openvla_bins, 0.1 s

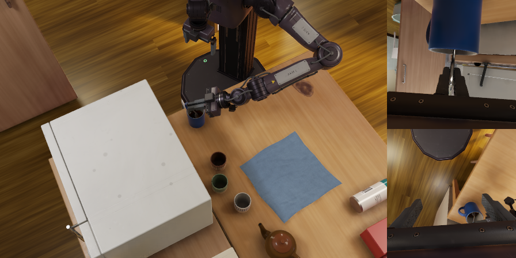R 26 -329 1711, 6 45 89, 84 46 -29, 110. L -9 -91 1743, -91 16 39, -4 89 -45, 7. Camera 2353, -6 -46 -89

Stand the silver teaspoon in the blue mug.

128 128 128 128 128 128 255 129 130 131 128 128 128 0
